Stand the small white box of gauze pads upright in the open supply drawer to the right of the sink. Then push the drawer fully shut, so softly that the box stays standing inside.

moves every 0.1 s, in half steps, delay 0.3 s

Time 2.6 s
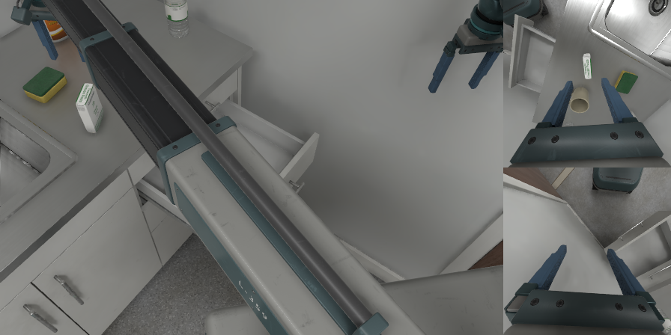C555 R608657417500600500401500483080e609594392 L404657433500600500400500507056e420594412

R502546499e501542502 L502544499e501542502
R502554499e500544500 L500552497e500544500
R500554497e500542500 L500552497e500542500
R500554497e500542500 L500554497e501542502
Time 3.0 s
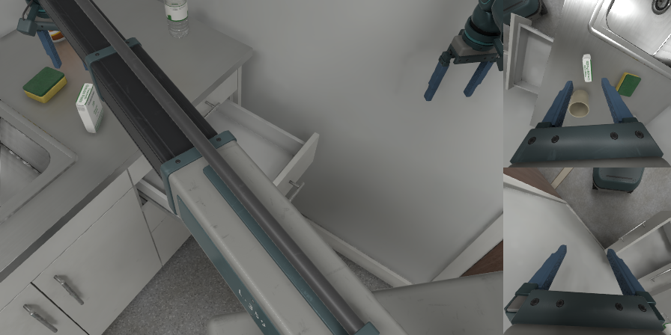C555 R608664417500600500401500483080e609600392 L404664433500600500400500507056e420600412

R502554499e500542500 L502552499e501542502
R502552499e501542502 L502552499e501542502
R502554499e500542500 L502554499e501542502
R500554497e500542500 L502552499e501542502
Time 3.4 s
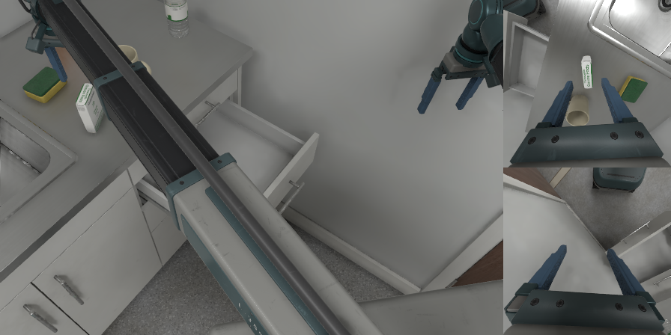C555 R608674417500600500401500483080e609610392 L404674433500600500400500507056e420610412

R500552497e500542500 L500550497e501542502
R502554499e500542500 L500552497e500542500
R502552499e501542502 L500552497e500542500
R502554499e500542500 L502552499e501542502
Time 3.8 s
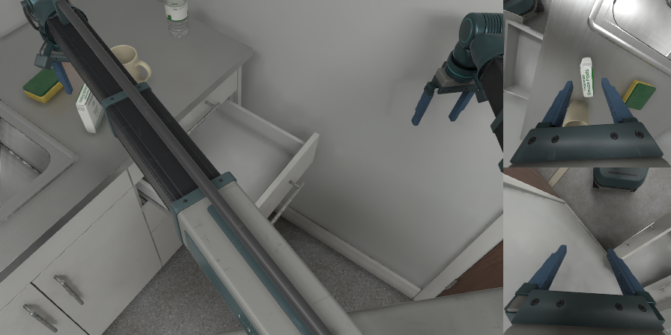C555 R608684417500600500401500483080e609620392 L404684433500600500400500507056e420620413

R500554497e500544500 L502552499e501544502
R500554497e500542500 L502552499e501542502
R502550499e500542500 L502548499e501542502
R502542499e500542500 L502540499e501542502
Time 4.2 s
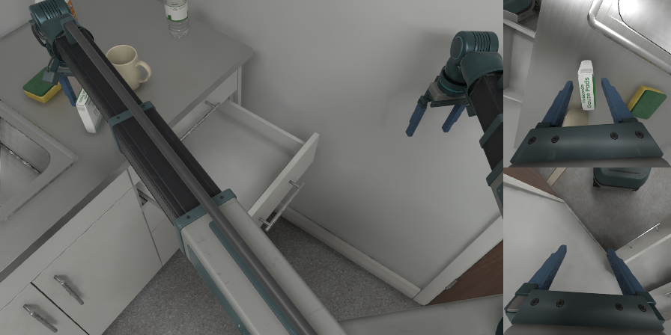C555 R608694417500600500401500483080e609630392 L404694433500600500400500507056e420630412

R502528499e500530500 L500526497e500530500
L500508497
hold
hold
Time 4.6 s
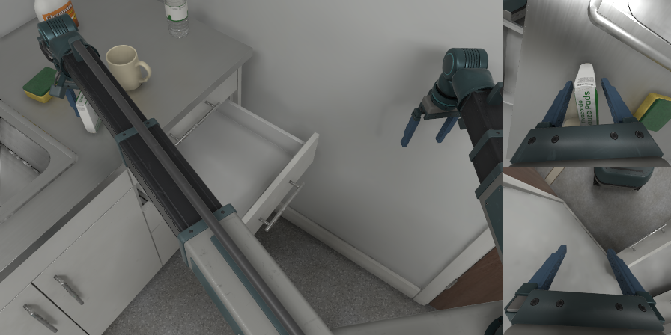C555 R608704417500600500401500483080e609640392 L404704433500600500400500507056e420640413

hold
L502498499500500500467
hold
hold
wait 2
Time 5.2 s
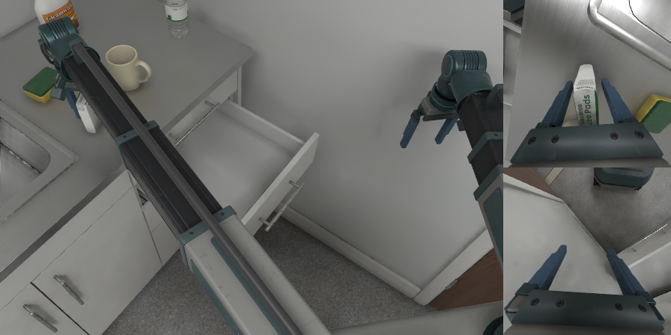C555 R608704417500600500401500483080e609641392 L404704433500600500400500507056e420641412

hold
hold
hold
R500496497 L502494499500500500496
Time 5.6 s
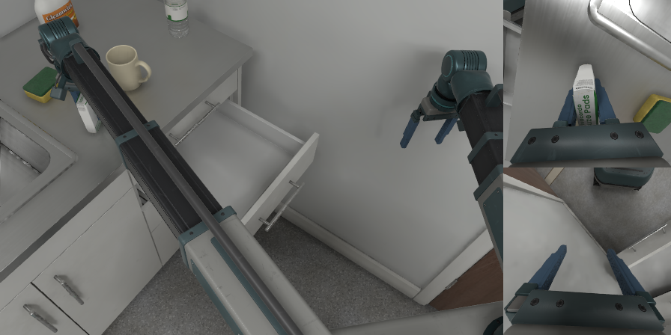C555 R608704417500600500401500483080e609641392 L404704433500600500400500507026e420641412

R500484497e500488500 L502484499e501488502
R502470499e500474500 L502470499e500474500
R502464499e501466502 L500462497e500466500
R502472499e500474500 L500470497e500474500
R500486497
hold
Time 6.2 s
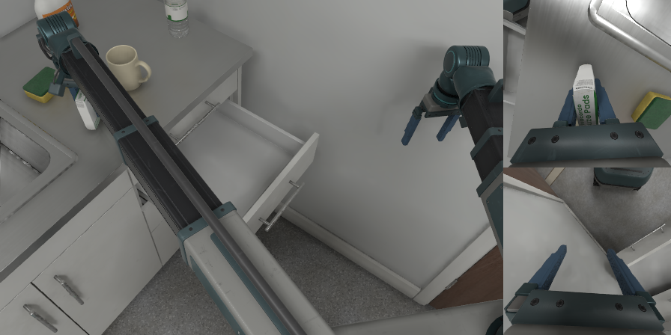C555 R608700417500600500401500483080e609639392 L404701433500600500400500507026e420639413

hold
hold
R502496499 L518494497501494502500
L542494496501486502500
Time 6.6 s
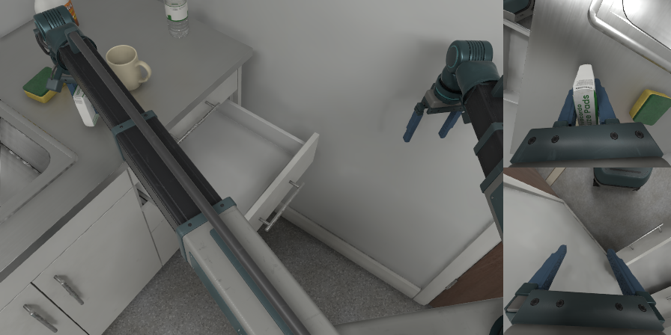C555 R608698417500600500401500483080e609635392 L404698433500600500400500507025e420635413

L578496491500474500500
L609496488500464500500
L624496489500460500500
L626496488500458500500
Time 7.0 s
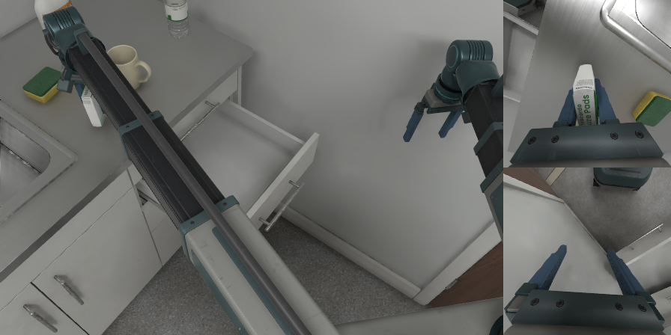C555 R608698417500600500401500483080e609635392 L410698432500600500400500499025e424635412

L623496488499458498500
L623496488500458497500
L623496488502458499500
L623496488500458500500
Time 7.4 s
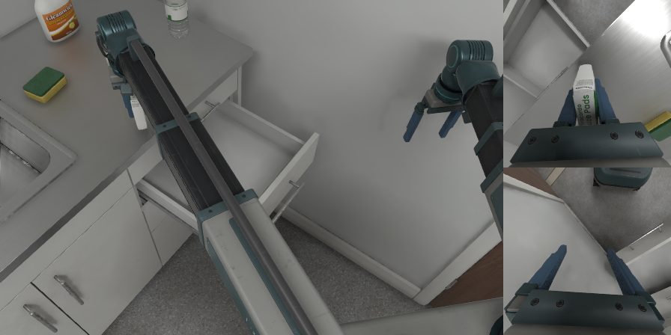C555 R608698417500600500401500483080e609635392 L437698431499600500405499468025e448635409

L624496489500460500500
L622498489500460497500
L609498488500462497500
L593498490500468500500
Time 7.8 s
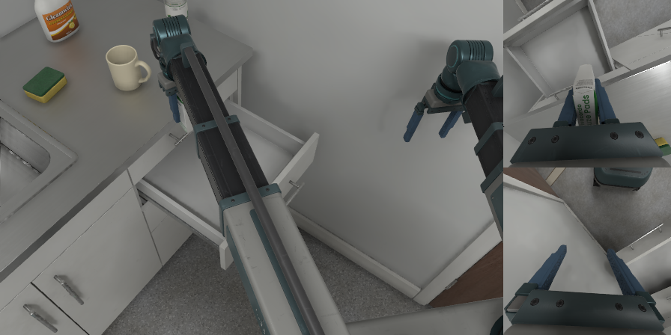C555 R608698417500600500401500483080e609635392 L465698429499600500420499440025e472635405

L565498494500478500500
L539498496500486497500
L518498497
L505498496500498500500
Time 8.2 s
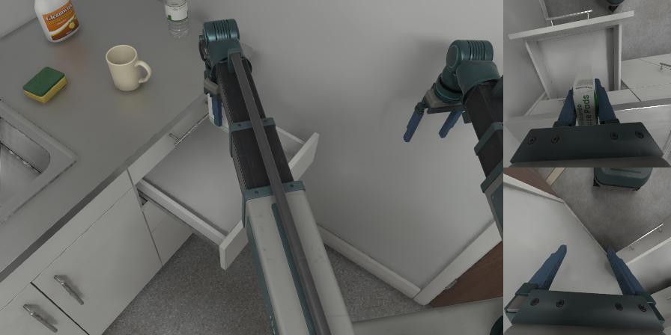C555 R608698417500600500401500483080e609635392 L487698428499600500439499421025e493635403

hold
hold
hold
R500502497 L500502500
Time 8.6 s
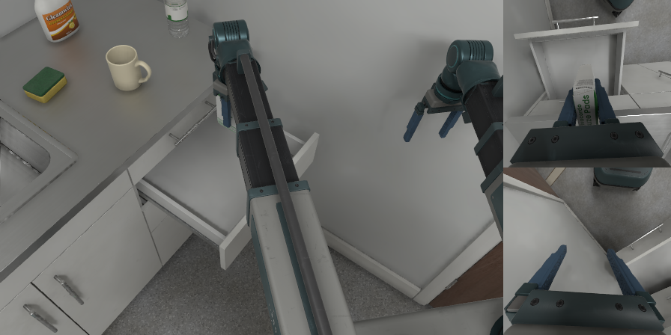C555 R608698417500600500401500483080e609635392 L491698427500600500442500418025e497635402

R500508497e500512500 L500508500e498512501
R499516498e500520500 L500516497e500520500
R500524500e498528501 L500524497e500528500
R500532500e500536500 L499532498e500536500
R500540497e500540500 L500538500e500540500
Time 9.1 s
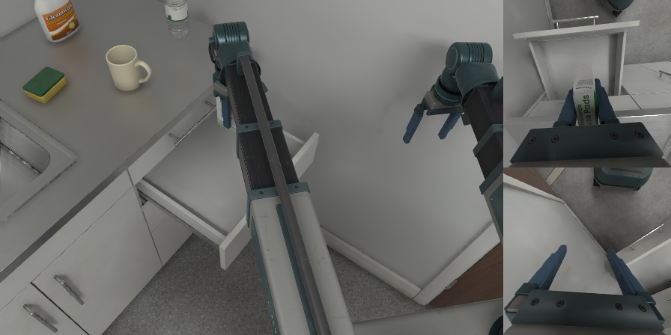C555 R608700417500600500401500483080e609636392 L491700428500600500442500418025e497636403

R500546497e500542500 L500546497e500542500
R500552497e500544500 L500552497e500544500
R500554497e500542500 L500552497e500542500
R499554498e500542500 L500554500e500542500
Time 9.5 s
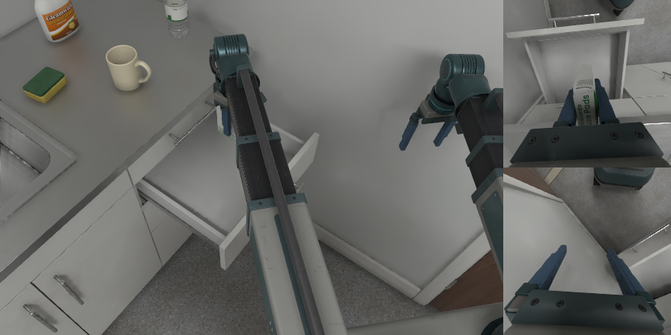C555 R608708417500600500401500483080e609644392 L491708428500600500442500418025e497644403

R500554500e501542502 L500554500e500542500
R500554500e500542500 L500552497e500542500
R500552497e500542500 L500552497e500542500
R500552497e500542500 L500552497e500542500
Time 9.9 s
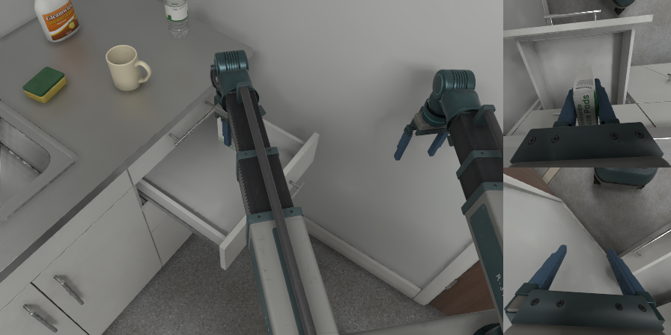C555 R608718417500600500401500483080e609654392 L491718428500600500442500418025e497654402

R500552497e500544500 L500552500e500544500
R500552500e500542500 L500552500e500542500
R500552500e500542500 L500552497e500542500
R500552497e500542500 L500552497e500542500
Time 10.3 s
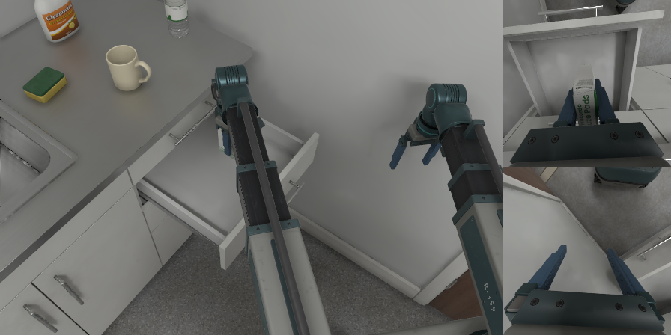C555 R608728417500600500401500483080e609664392 L491728427500600500442500418025e497664402

R500554497e500544500 L499552498e500544500
R499554498e500542500 L500552500e500542500
R499554498e500542500 L502552499e500542500
R500552497e500542500 L500552497e500542500
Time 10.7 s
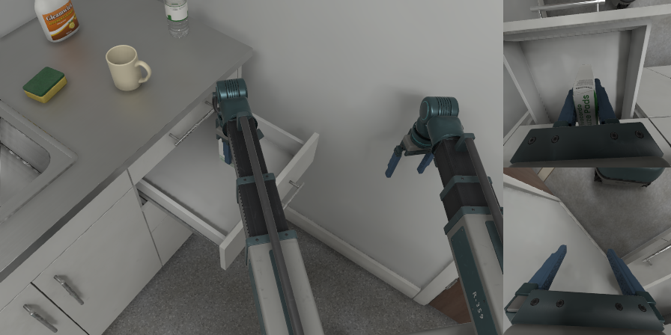C555 R608738417500600500401500483080e609674392 L491738427500600500442500418025e497674402

R502552499e500542500 L500552497e500542500
R500554500e501542502 L499554498e500542500
R500552500e500542500 L500552500e500542500
R500552497e500542500 L500552500e500542500
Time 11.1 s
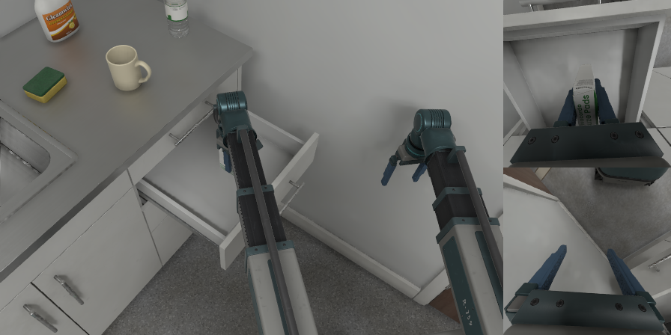C555 R608748417500600500401500483080e609684392 L491748427500600500442500418025e497684402

R500554497e500542500 L500554497e500542500
R499552498e500542500 L500552497e500542500
R500552500e500542500 L500552500e500542500
R500554500e500542500 L500554500e500542500
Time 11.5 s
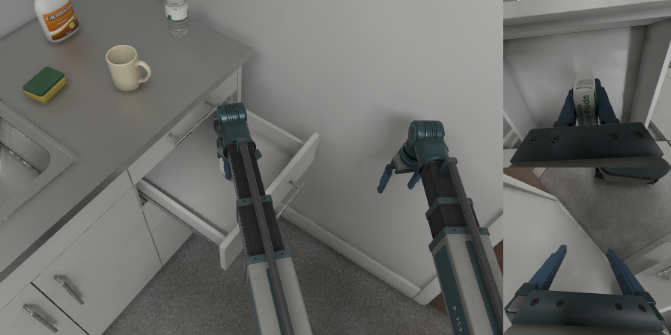C555 R608758417500600500401500483080e609694392 L491758428500600500442500418025e497694403

R500552497e500542500 L500552497e500542500
R500548497e500542500 L500548497e500542500
R500540500e500542500 L500540500e500542500
R500530500e500532500 L500530500e500532500
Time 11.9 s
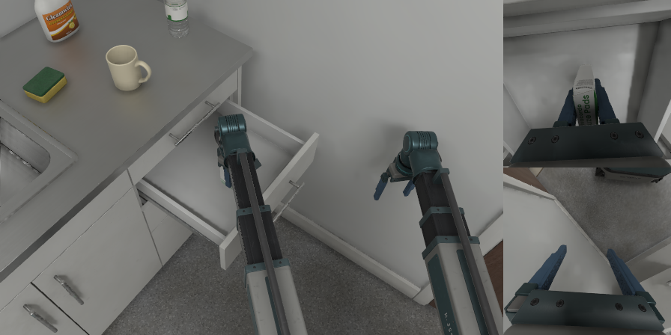C555 R608768417500600500401500483080e609704392 L491768428500600500442500418025e497704403

R500516497e500518500 L500516497e500518500
R500504497e500508500 L500504497e500508500
hold
hold
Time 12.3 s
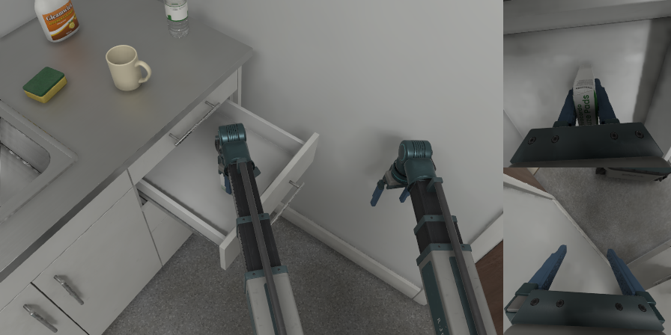C555 R608776417500600500401500483080e609713392 L491776428500600500442500418025e497713403

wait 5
L500498500500500500531
hold
hold
hold
hold
L500496497
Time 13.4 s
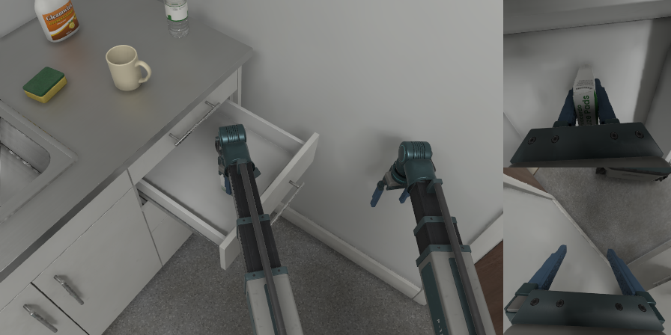C555 R608777417500600500401500483080e609714392 L491777427500600500442500418025e497714403

hold
L499496498504500505500
L499496498508500511500
L500490497518500524500
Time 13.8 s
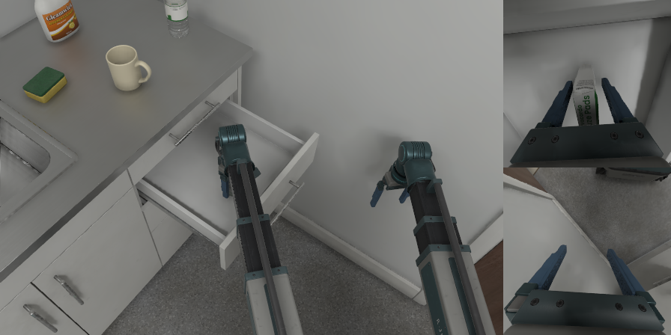C555 R608777417500600500401500483080e609714392 L491777427500600500442500418056e497714402

L502482499528500537500
L500468497532500543500
L499456498534500545500
L504446495534500545500
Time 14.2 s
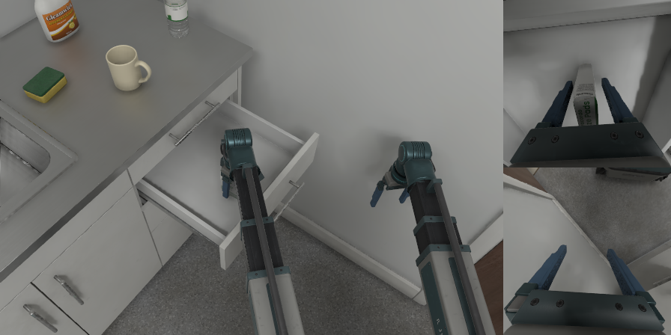C555 R608777417500600500401500483080e609714392 L491776428490599507442500418056e502714398

L513436490532500543500
L524432482530500540500
L532430473528500537500
L542434466524500532500
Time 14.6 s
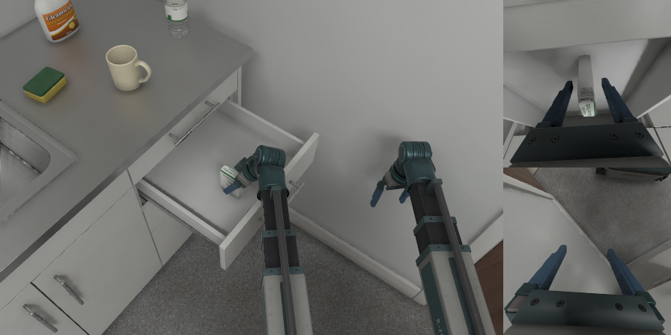C555 R608777417500600500401500483080e609714392 L491768427458586529442500418056e519714383

L552438459520500527500
L564452449516500521500
L574468442510500513500
L579496438500500500500
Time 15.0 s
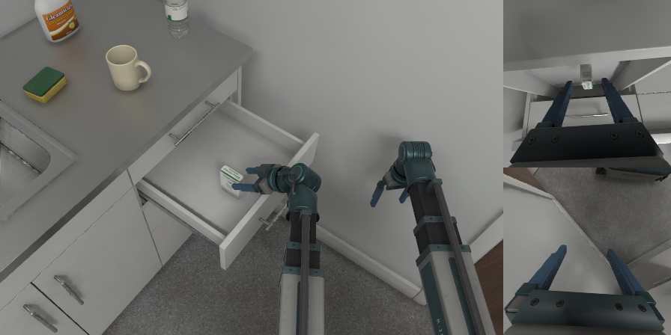C555 R608777417500600500401500483080e609714392 L499754422437563545442500418056e536714369

L578524441492500489500
L553548460483500478500
L521562484477500470500
L502552499480500473500
